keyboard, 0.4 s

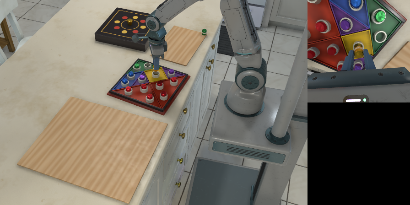R 9 1023 1297, -1 100 0, -17 -1 99, 23. Base. Camera 1096, 0 69 72, 100 0 0

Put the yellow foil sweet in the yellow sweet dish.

> f3 s1 x3
